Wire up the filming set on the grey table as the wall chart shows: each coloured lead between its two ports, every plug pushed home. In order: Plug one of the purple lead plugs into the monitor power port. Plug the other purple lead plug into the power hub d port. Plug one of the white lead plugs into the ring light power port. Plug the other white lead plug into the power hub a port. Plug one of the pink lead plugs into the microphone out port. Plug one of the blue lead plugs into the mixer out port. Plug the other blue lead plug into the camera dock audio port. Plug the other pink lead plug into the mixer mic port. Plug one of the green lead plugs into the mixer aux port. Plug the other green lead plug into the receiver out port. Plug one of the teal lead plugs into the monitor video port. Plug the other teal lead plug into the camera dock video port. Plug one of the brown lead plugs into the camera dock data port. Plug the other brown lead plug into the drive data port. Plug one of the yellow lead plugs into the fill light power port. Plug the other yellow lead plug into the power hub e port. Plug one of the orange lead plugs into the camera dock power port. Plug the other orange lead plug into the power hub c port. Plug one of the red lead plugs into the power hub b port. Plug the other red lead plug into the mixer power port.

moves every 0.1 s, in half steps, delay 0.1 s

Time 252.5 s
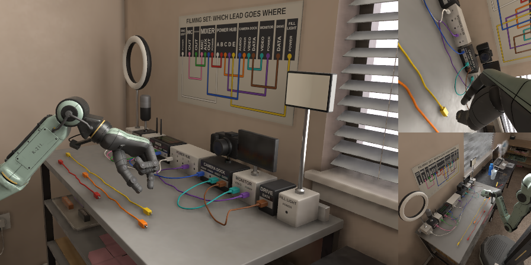C512 R468586472541583462575493565006t519539649i521574651m508552590r487549580e360595462

hold
hold
hold
hold
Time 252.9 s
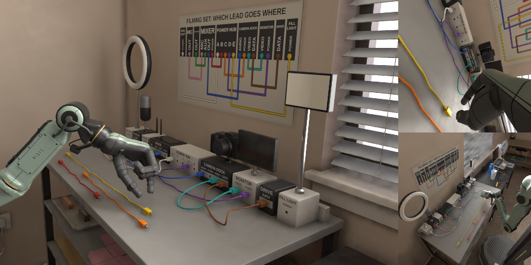C512 R469587472541583462575493565006t519539649i521574651m508552590r487549580e361596462

R503516497
R505530496
R505534496497502499500
R504532494
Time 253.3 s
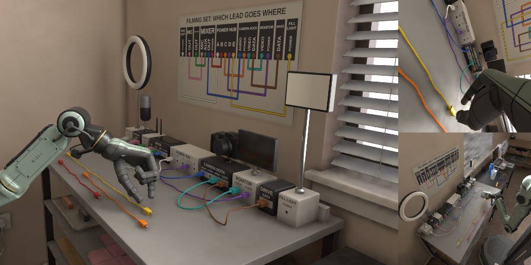C512 R469591472541583461576493565006t519539649i521574651m508552590r487549580e359595462

R503530497
R502524499
R498520501
R498514501
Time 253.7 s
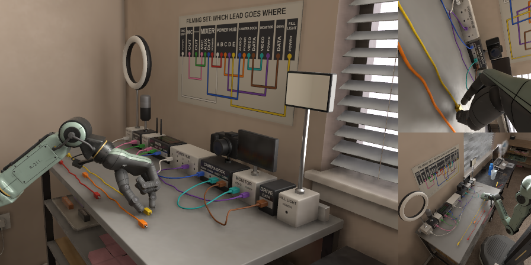C512 R470598471541582460576494565006t519539649i521574651m508552590r487549580e354595461

hold
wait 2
Rt501503500i501495500
Rt501505500i501494500
R502502499i501493500
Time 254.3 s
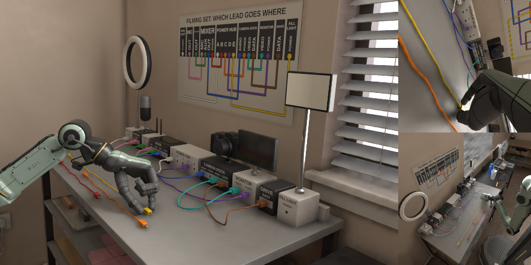C512 R470599471541582460576493565004t518539649i521572651m508552590r487549580e353595461

Rt501502500i500497500
Rt502505499i501494498m500500499r500500499
Rt502510497i502489496m500500496r500500496
Rt503515495i503485494
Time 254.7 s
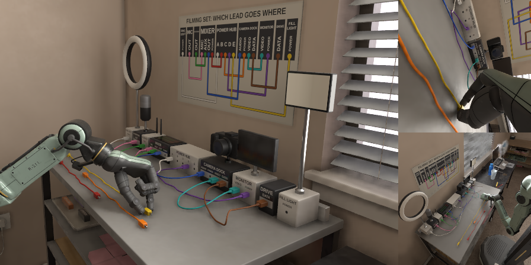C512 R470599471541582460576493565001t518541649i521569651m508552590r487549580e353595461

Rm500500496r500500496
Rt503515496i502485495m500500496r500500497
Rm500500496r500500497
Rm500500496r500500497
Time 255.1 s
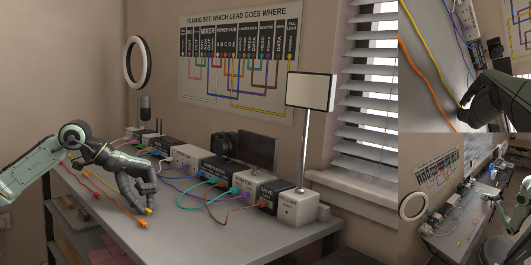C512 R470599471541582460576493565000t518542648i522568650m508552584r487549575e353595461

Rm500500496r500501497
hold
R500494500m500500496r500501497
R502480499
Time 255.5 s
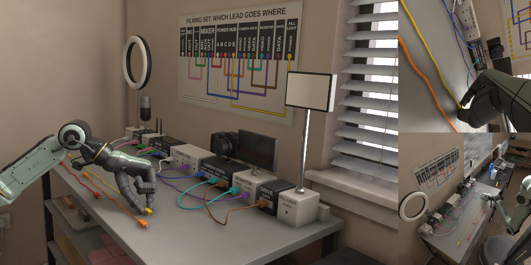C512 R470599471541582460576493565000t518542649i522568651m508553579r487550571e353595461

R510460498t503510497i502490497m500501497r500501497
R523446493t502507498i501493498
R546444486m500501500r500501499
R573450478
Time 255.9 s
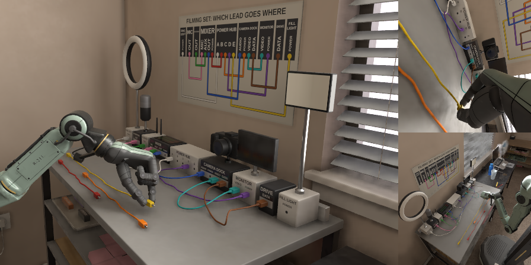C512 R472591470541582461576493565000t519542649i522569651m508553576r487551568e361596462

R590468471m500500501r500500501
R596486466t502509497i502491497
R598496465t502510497i502490497
R599500467t502512497i502488496m500500499r500501499
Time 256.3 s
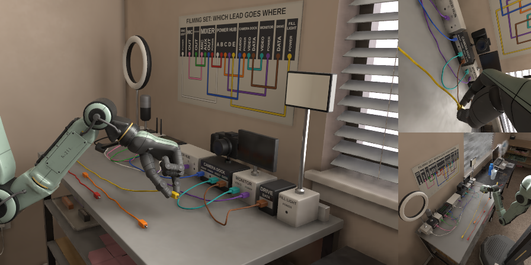C512 R493584463541582460576494565000t519541649i522568651m508554577r487551569e388592462

R590502473498494501500t502513496i501487495
R577502478496482501500t502514496i501486495
R560502483494472502500t502515495i502485495
R546502486493468505500t503515495
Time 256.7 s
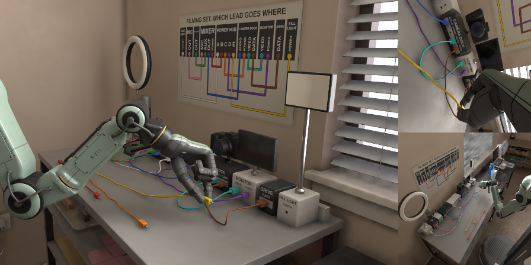C512 R512584457542582462570497572000t518542649i522568650m508554576r487552568e403587458

R539504489491466506500
R533504491491464506500
R531502492491464504500
R531502492491464504500
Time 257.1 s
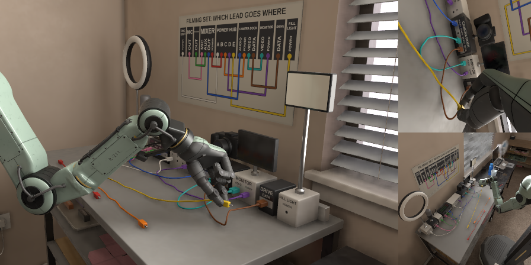C512 R521585455548582469548505587000t518542648i522568651m508554576r487552568e414581454

R529502493491466504500
R528502493491466504500
R528502493490466502500
R528502493492466501500
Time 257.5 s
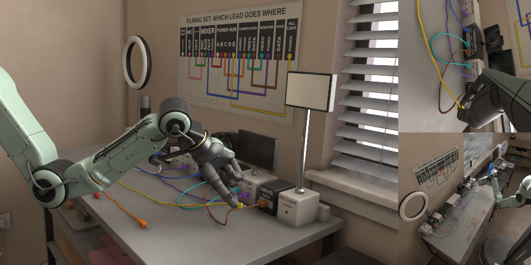C512 R527585454552582475526512596000t518542648i522568651m508554576r487552568e421576451

R528502493490464502500
R529502491489464500500
R529502493491466499500
R528502493491466499500
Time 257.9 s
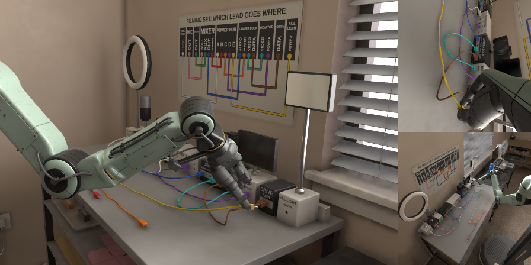C512 R534586453558580484499520598000t518542648i522568651m508554576r487552568e430568448

R528504495488466498500
R531506496488466496500
R530508501490466496500
R531510503490466497500
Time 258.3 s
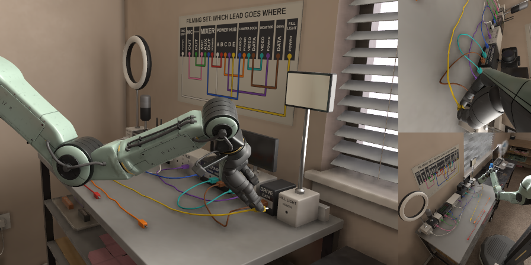C512 R542587452562578495471529591000t518542648i522568651m508554576r487552568e440557445

R530512505492468497500
R531516507491470495500
R529518512494478496500
R528518517497488497500
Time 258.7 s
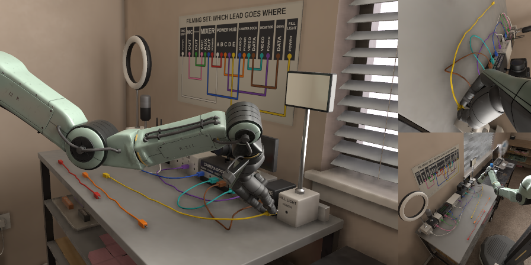C512 R548590453564576505452535581000t518542648i522568651m508554576r487552568e446549445

R519516514
R507508508
Rt502512497i502487496
Rt502508498i501491497
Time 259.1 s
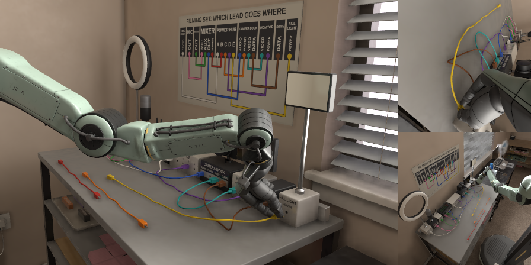C512 R552593456565576507448537577000t518542648i522568651m508554576r487552568e450543446

Rt502506499i501493498
R500500500497498499500t502508498i501492497m500500501
R503500501497498497500
R503500503497498497500
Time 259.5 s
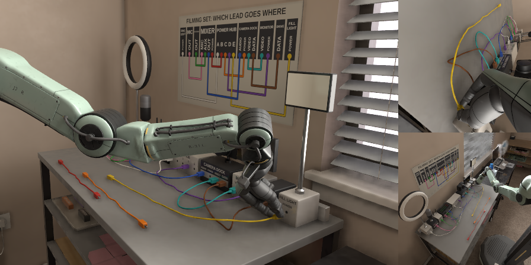C512 R552593456565575507448538577001t518541649i522568651m508554576r487552568e449544447

R501498504497498497500
R501498502496498495500
R501500502494498496500
R501500502495498498500
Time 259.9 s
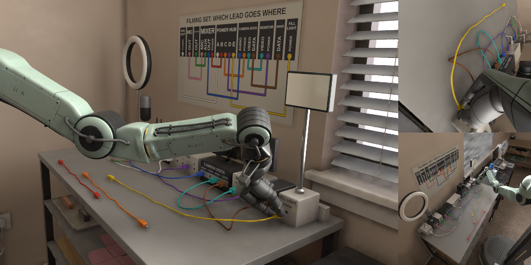C512 R553593456567574506448542575001t518541649i522568650m508554577r487552568e449545448

R501500504497498497500
R501500504497498497500
R504500505497500497500
R507500508
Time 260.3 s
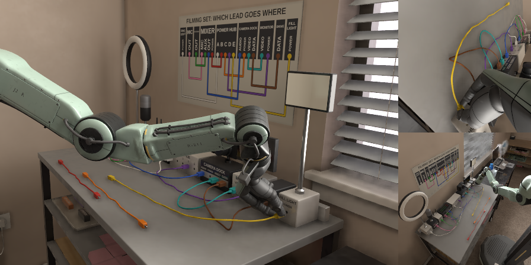C512 R553593457569572504448545573001t518541649i522568650m508554577r487552568e448546449

R509500507
R509498505
Rt501510497i501491497m500500499
R503500503t501512497i502490497
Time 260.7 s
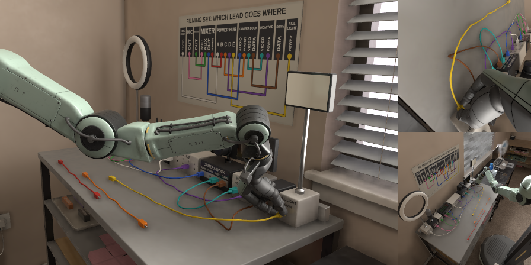C512 R554593458569572504448546573001t519541649i522568650m508554577r487552568e449545449

Rt501513496i502488496
Rt501515495i502486495
Rt501516495i502484495
Rt502524491i504476490m500500501
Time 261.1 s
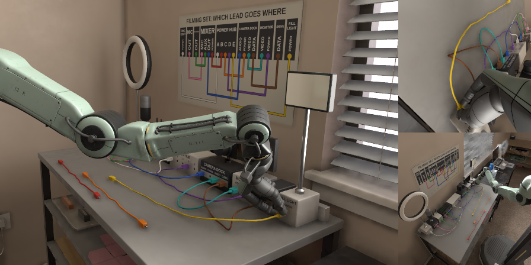C512 R555593458569572504448546573000t519542649i522568650m508554576r487552568e449545449

R506502504t503529488i505472487
R509502505t503530488i505471487
R509500507m500500499
R510502509500502500500i504471487
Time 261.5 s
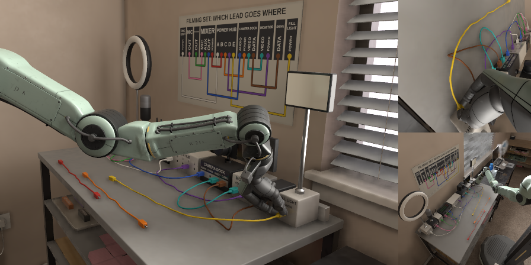C512 R555593458569572504449546573000t519543648i523567650m508554577r487552568e450544449

R511502511
R513502510
R515502511499500498500
R515502511
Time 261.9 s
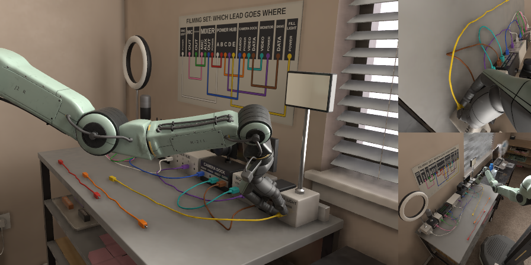C512 R556593459569572503449546573000t519543648i522568650m509554576r487552568e450543450

hold
R509502507
hold
hold
R506502504t503524491i505475489
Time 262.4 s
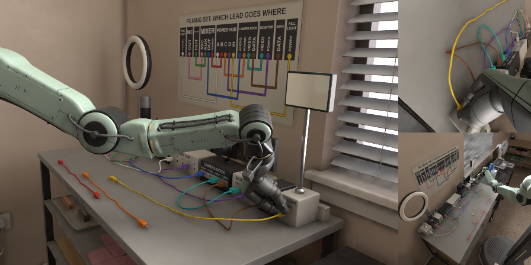C512 R556593459569572502450546573000t519543648i522568650m509554575r487552568e450543450

R503502503t502521493i503479492
R500500500502498499500t502518494i503481493
R497500499t502517495i503483494
R497500499t502516495i503484494
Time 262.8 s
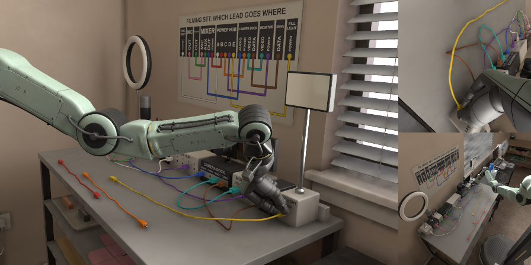C512 R556593459569572503449546573000t518542648i522568651m509554575r487552568e450544450

Rt502515496i502485495
Rt502510497i502490497
Rt501507498i501494498
Rm500500502r500499501
Rt502507498r500499502
R500500500t501504499i501497499m500500501r500500501
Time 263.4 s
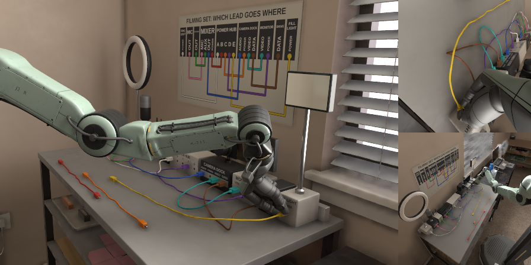C512 R556593459569572503449546573001t518541649i522568651m509554576r487552568e450544450

R503500501t501500500i500499500m500500499r500501499
Rt500499500i500501500
R500498500
R497494499t500499500i500501500m500500499
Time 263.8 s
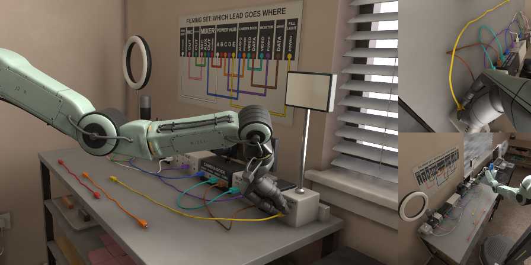C512 R556593459569572503449546573002t518540649i522570651m509554576r487552568e450543450

R497492497t500499500
R493488494t500496500i500503500
R490484491t500497500i500503499
R487482490t500499500
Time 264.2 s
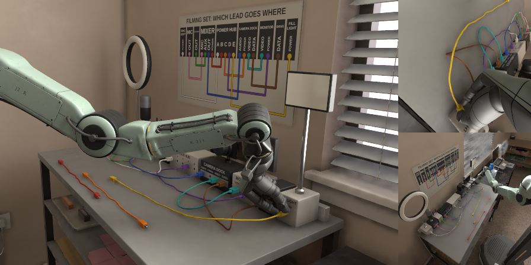C512 R555591458569572503449546573005t518539649i521572651m509554575r487552568e449545450

R486484491m500500501r500500501
R489490494t501501500i499501500m500500502r500498505
R495496498t501501500i499500500m500499508r500499506
R500498500t501501500m500499506r500499506
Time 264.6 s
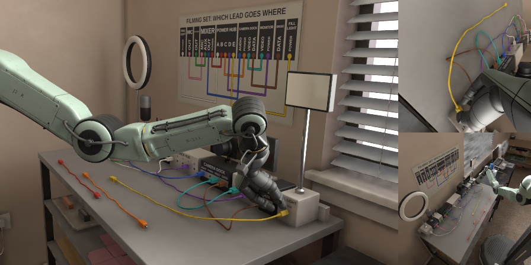C512 R552588456569572503449546573008t518537649i521574650m509553576r487551569e448547449

Rt501501500i500499500m499499509r500499506
Rm499500506r500498505
R497492497m499500506r500498504
R490478491
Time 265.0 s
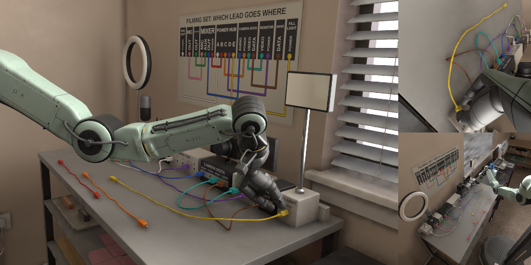C512 R552588456569572503449546573006t519538649i521574650m508552586r487549577e448547449

R484474487
R481478486
R485488489
hold
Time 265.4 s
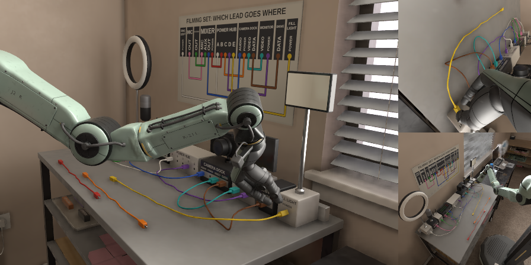C512 R549583454570572503449546573005t519539649i521574650m508552589r487548579e446549447

hold
hold
hold
B496500500
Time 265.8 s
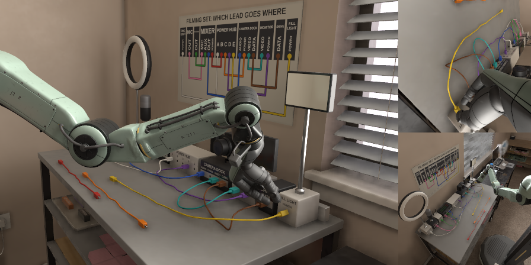C512 R548582453569572503449546573005t519539649i521574650m508552589r487548579e446549447

B486500500
B473500500
B461500500
B455500500
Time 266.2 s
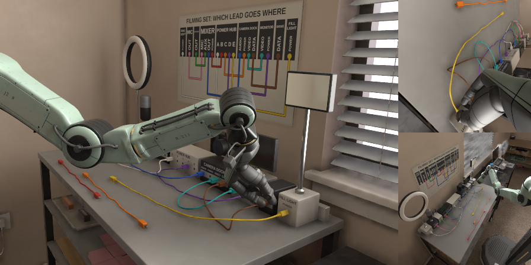C512 R544583451569572503449546573005t519539649i521574650m508552589r487548579e441549444

B454500500
B459500500
R501502502 B468500500
B481500500
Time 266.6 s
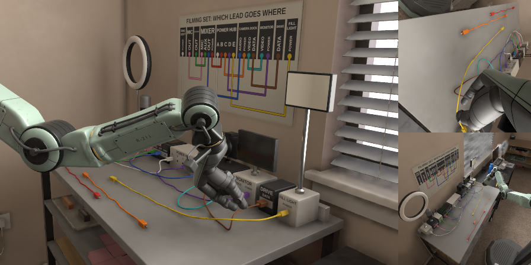C512 R525582441570572503449546573005t519539649i521574650m508552589r487548579e423549435

hold
hold
hold
hold
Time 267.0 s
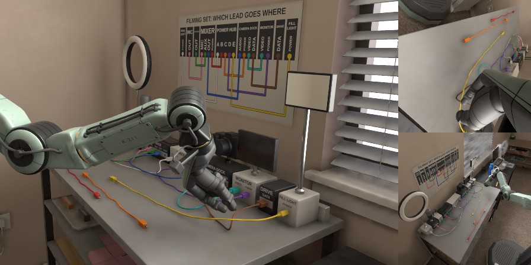C512 R521582439569572503449546573005t519539649i521574650m508552589r487548579e419549433

hold
hold
hold
R491500527500508504500
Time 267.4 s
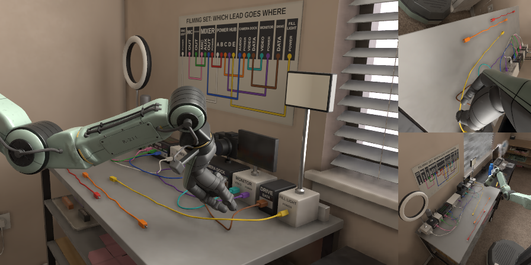C512 R521582439569572503449546573005t519539649i521574650m508552589r487548579e419549433

R480498553499516509500
R472500571496522512500
R470502576498526516500
R473500573498530518500
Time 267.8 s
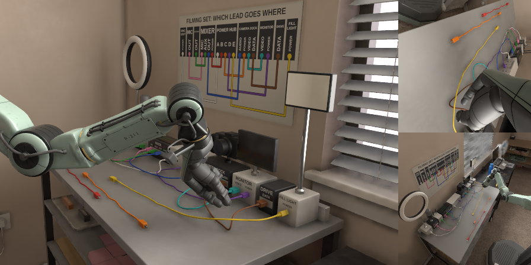C512 R516582451564577493456543579005t519539649i521574650m508552589r487548579e417554442

R475500566498532518500
R473498562501530519500
R474500560501530519500
R476500555501530519500
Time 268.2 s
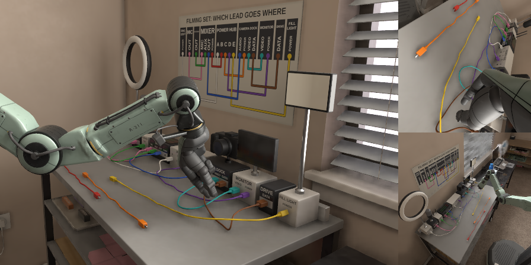C512 R511583463551584481468539587005t519539649i521574650m508552589r487548579e417555449

R475500551504530520500
R473500547504530520500
R473500545506530519500
R474500543506530519500
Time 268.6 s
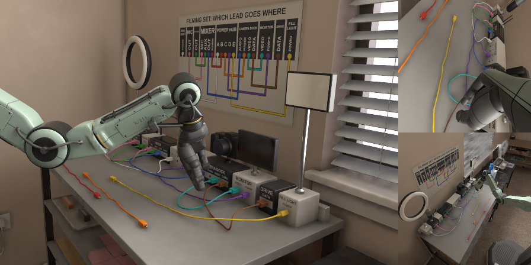C512 R504583475532591472484534593005t519539649i521574650m508552589r487548579e417553456

R473502541506528519500
R472502539507528519500
R471500540509530518500
R469500536509530518500
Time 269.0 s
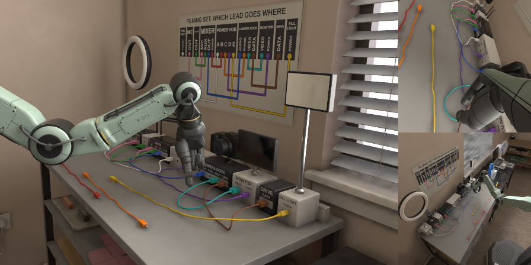C512 R497584484512595472502528596005t519539649i521574650m508552589r487548579e417553460

R468502534509530518500
R468504534511528517500
R468504532511528517500
R465502531514530518500
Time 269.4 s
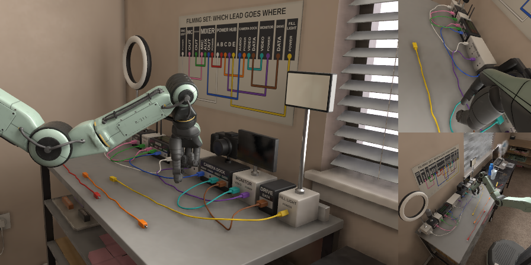C512 R489584493491597480523522595005t519539649i521574650m508552589r487548579e414556462

R461504531516530518500
R458504530515528516500
R456506530515528516500
R453506529517528515500
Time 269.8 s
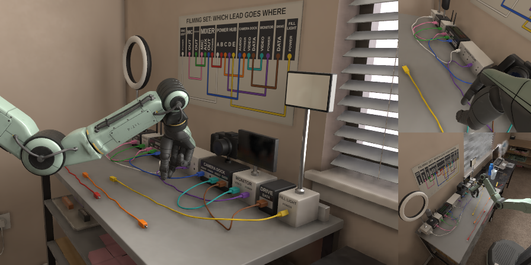C512 R480585500477597492539517590005t519539649i521574650m508552589r487548579e410562461

R449506529517528515500
R443506529519528514500
R437506531519528514500
R431508532520528513500
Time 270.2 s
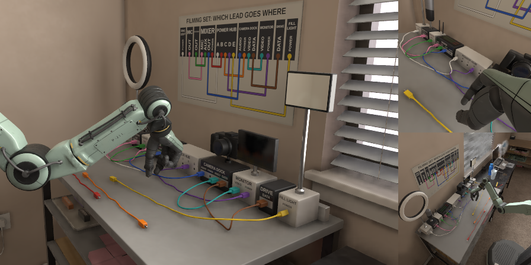C512 R469586508467594511557510581005t519539649i521574650m508552589r487548579e400571460

R423508533520526512500
R421508534519524510500
R426508529516520509500
R439508524510510504500
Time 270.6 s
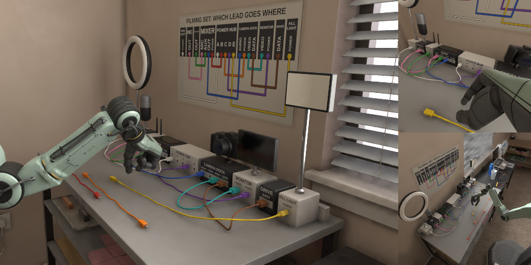C512 R452587516464588532572504569005t519539649i521574650m508552589r487548579e382583458

R456506520503504503500
R478502511
hold
R500500500
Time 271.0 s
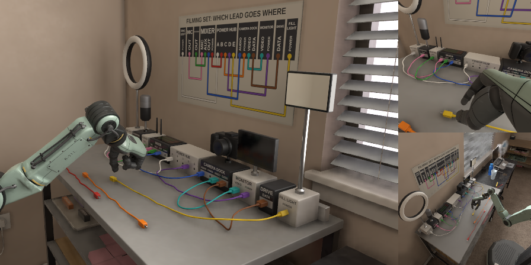C512 R442588521465586537576503565005t519539649i521574650m508552589r487548579e373588458

hold
R498502501
R488510509
R478520520502500499500
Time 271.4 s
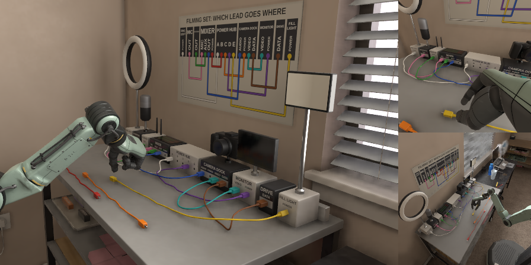C512 R442588521464586537576503565005t519539649i521574650m508552589r487548579e373588458

R475526523
R476528520
R484528513501500502500
R491528506
